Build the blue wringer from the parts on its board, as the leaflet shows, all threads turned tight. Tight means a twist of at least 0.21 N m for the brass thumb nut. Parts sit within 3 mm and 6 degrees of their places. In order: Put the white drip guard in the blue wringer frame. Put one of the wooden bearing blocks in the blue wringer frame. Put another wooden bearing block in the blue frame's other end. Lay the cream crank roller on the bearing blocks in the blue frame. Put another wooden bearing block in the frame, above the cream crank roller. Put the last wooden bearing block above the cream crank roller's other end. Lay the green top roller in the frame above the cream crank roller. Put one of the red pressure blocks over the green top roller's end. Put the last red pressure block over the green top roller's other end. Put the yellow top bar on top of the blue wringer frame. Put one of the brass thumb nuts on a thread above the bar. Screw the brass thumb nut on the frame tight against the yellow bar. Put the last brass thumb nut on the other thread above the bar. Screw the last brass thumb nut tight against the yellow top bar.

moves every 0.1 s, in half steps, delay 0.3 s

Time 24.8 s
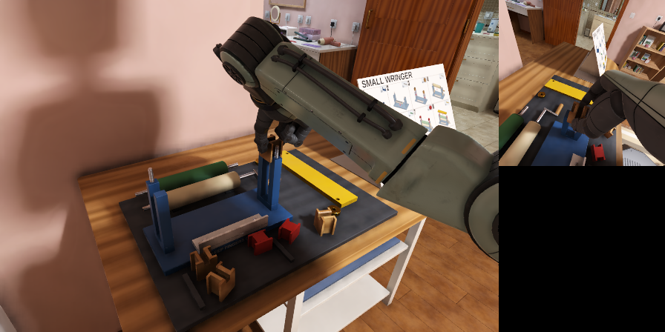C531 R512572396481594530584500554013t520534648i521578650m509554576r486551568e565541302

hold
R502502497509500504500
R505504493517500510500
R506506492522500513500
R506508492527500517500
R506510492531500519500
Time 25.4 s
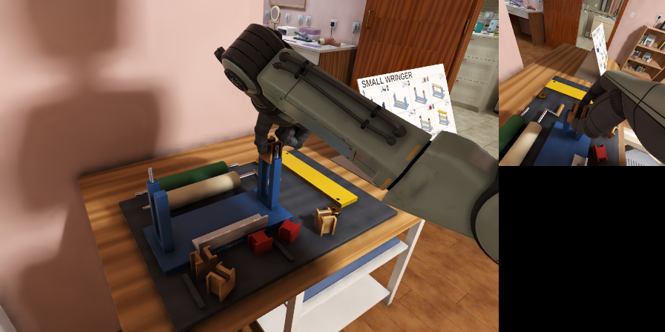C531 R512573396479592534584500554013t520534648i521578650m509554576r486551568e566541301

R505512493531500519500
R505520493531500519500
R505530493531498519500
R503546495523498516500
R503560495513500509500
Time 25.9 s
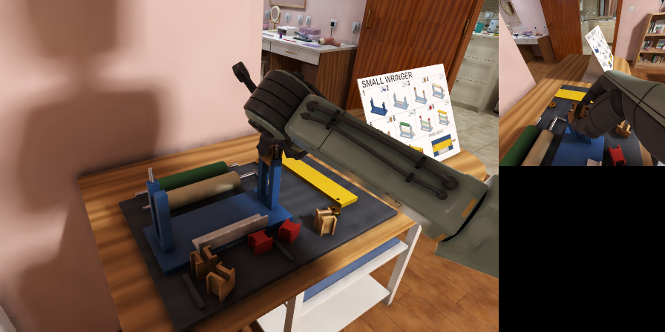C531 R512575395465575556585500553013t520534648i521578650m509554576r486551568e577547290

R502566497
R502566497498500499500
R502560497495500497500
R502554497
R502542497497500498500
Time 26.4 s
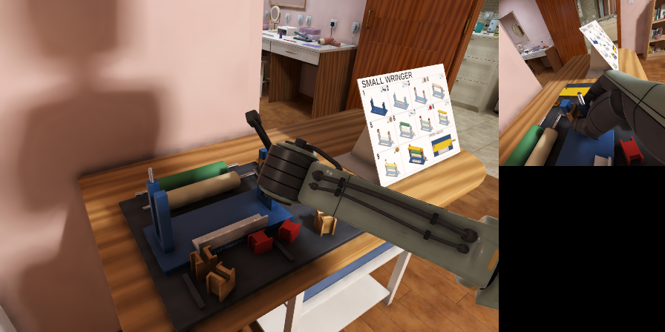C531 R512588395458563565584500554013t521534648i521578650m509554576r486551568e583548285

R502528497
R502514497
hold
hold
R502502497502500501500t500509498i501491498
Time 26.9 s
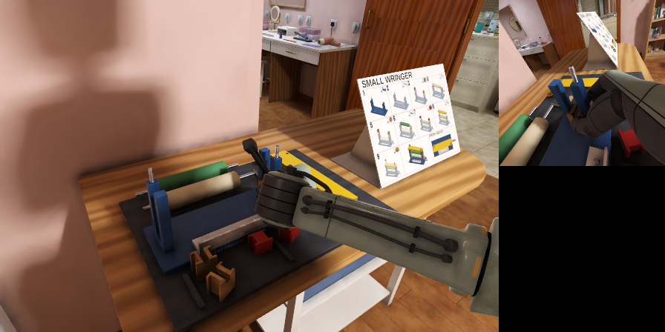C531 R512600395460566564584500554013t521534648i521578650m509554576r486551568e581548287

R502502497503500502500t499500500i500499500
R502502497502500501500t500499500i500501500
R501500498498500499500
R501500498t500499500i500501500
R502498497502500501500i500501500
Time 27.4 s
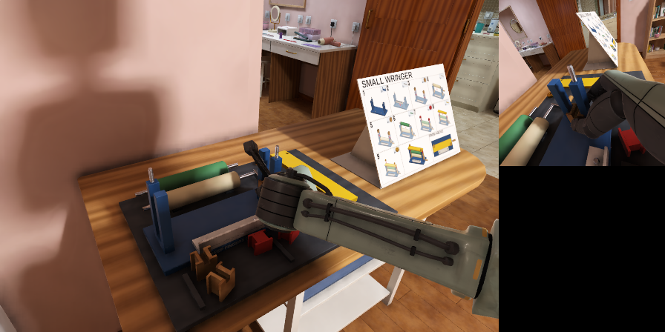C531 R512600395459564564584500554015t521533649i521579650m509554576r486551568e581548287

R506480492503500502500t500495500i499505500m500500501r500500501
R509458484t499492500i499509500m500499506r500498505
R516440474500504500500t499489500i499511500m500499507r500499506
R526434467498508499500m499500507r500499506
R545456451496516499500i500505500m499500507r500499507
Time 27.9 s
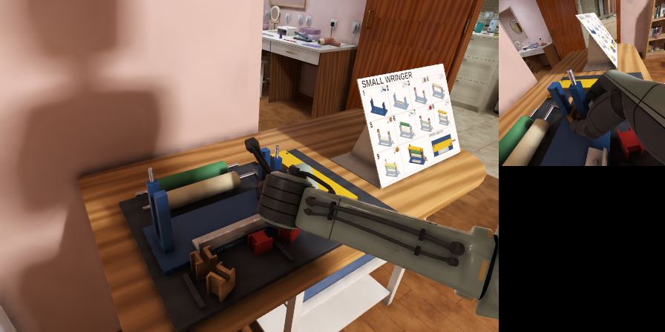C531 R513596393459564565584500554022t521528649i520584650m509554577r487551569e583548285

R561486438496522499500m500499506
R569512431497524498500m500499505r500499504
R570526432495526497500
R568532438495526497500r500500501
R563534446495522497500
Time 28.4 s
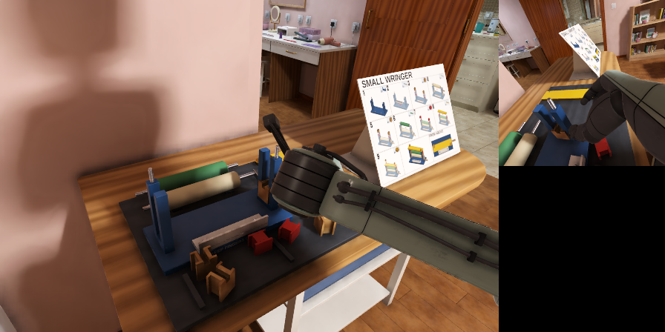C531 R526587380470567568591501540034t520520649i520593650m508553588r487549578e592550278

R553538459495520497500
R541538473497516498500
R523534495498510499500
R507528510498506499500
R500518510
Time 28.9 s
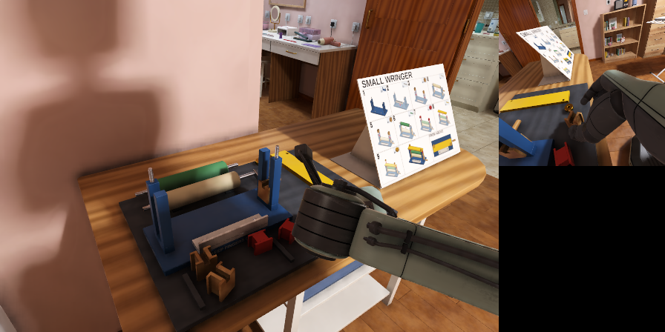C531 R541595368484570570597500523034t520519649i520593650m508553589r487549579e598550274

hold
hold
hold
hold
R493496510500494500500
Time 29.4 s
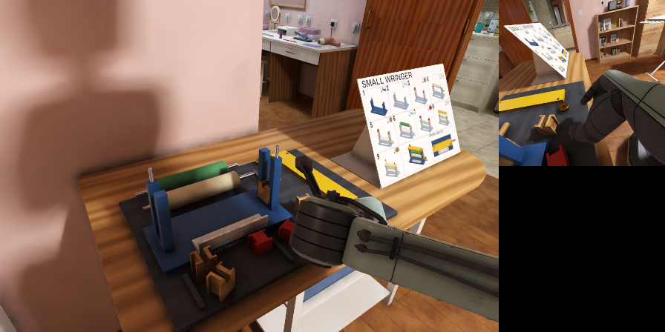C531 R543600370487571569598499519034t520519649i520593650m508553589r487549579e597550275

R485494524499488502500
R483494534499482502500
R482496539500478500500
R482500536502478501500
R484502533502482501500
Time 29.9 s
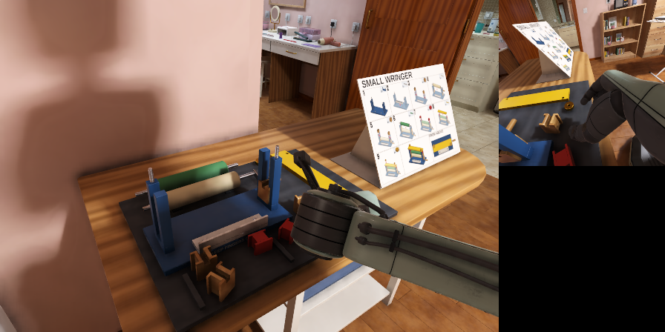C531 R541599373482571568597500525034t520519649i520593650m508553589r487549579e597550275

R488506528500488500500
R489510522500494500500
R495508511
hold
hold
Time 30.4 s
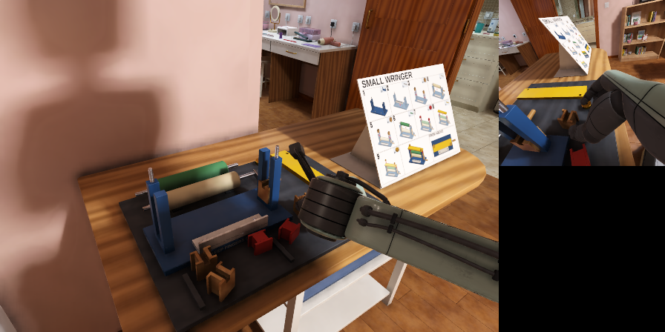C531 R536600383472571564591500540034t520519649i520593650m508553589r487549579e595550277

hold
hold
R497510505500498500500t500502500i500498500
R492520514t500505500i500495500
R491524520i500495500
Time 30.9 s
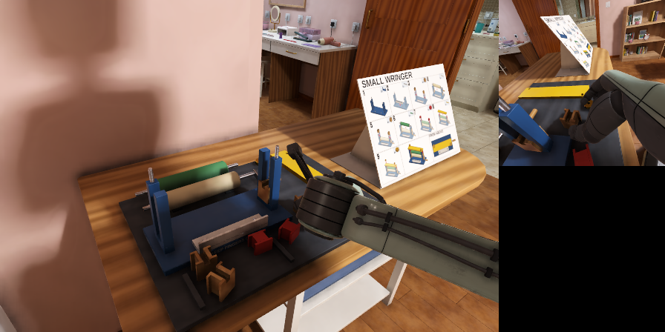C531 R535600384471571564591500541034t520519649i520593650m508553589r487549579e594550277

R491524520t500505500i500494500
R494520515497500498500t500504500i500494500
R496512512494500498500t500504500i500494500
R498508506496500499500t499504500i500494500
R499504502498500499500t499504500i500494500
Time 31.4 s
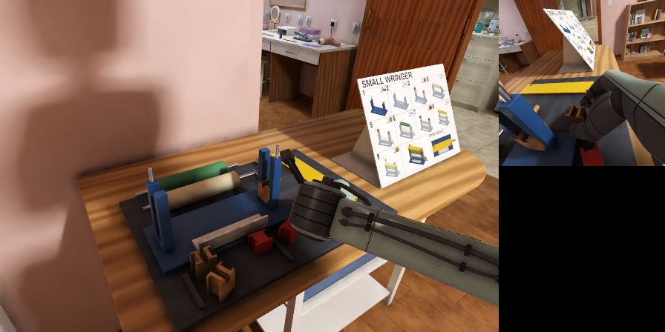C531 R533606389471572563591500541025t520525649i520586650m508553589r487549579e590549281

Rt500504500i501494500
R501502498502500501500t500505500i501493500
R502502497503500502500t500505500i501493500
R502502497504500501500t500503499i500496499
R501500496504500501500t501510497i501490496m500500498r500500498
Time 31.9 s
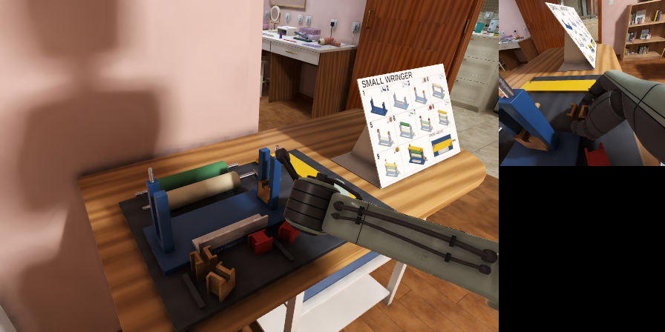C531 R532607390472573562591500541016t519531649i521578651m508553589r487549579e588549282

Rt502517495i503483494m500500496r500500496
R501502498502500501500t502520495i503481494
Rm500500496r500500497
Rm500500496r500500497
Rm500500496r500500497
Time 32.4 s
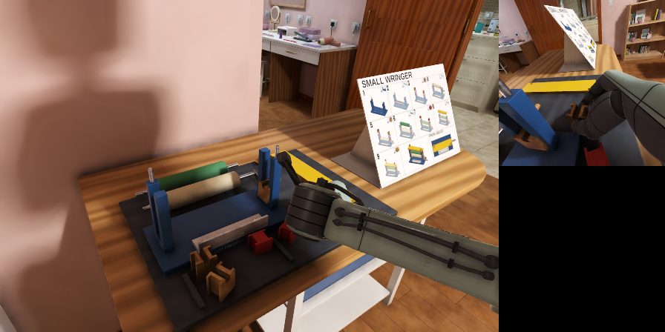C531 R532607390471571564591500541013t519532648i521576650m508553587r487549577e589549282

R501496498m500500496r500500497
R502482497m500500496r500501497
R502464497
R501440498500498500500m500500497r500501497
R501422498m500501497r500501497
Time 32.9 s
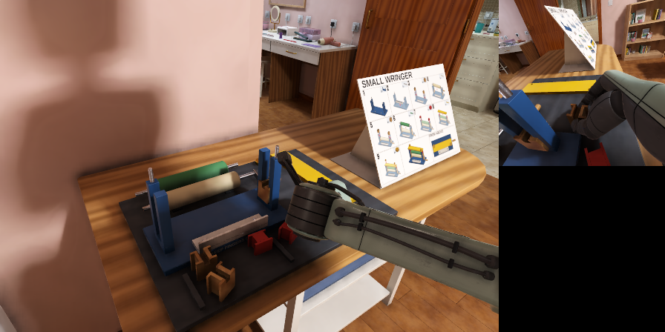C531 R532606390471571564591500541013t519532649i521576650m508553580r487549572e589549281

R502406497500498500500
R501396498500496503500
R498392499m500500499r500501499
R493394495500498500500
R474400489501496498500
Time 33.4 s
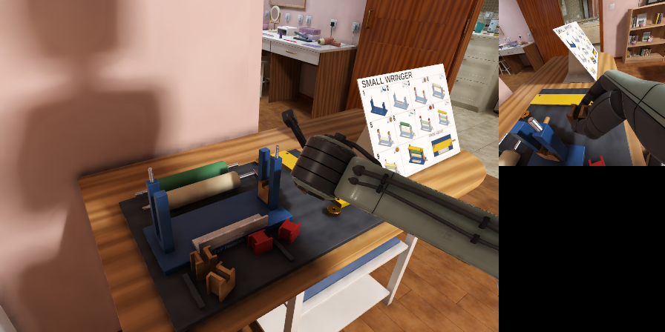C531 R532586390470571563590500543014t519532649i521576650m508554576r487551568e591550280

R451412480
R428436471502498501500
R411460464500496503500
R401482459
R397494459500496500500
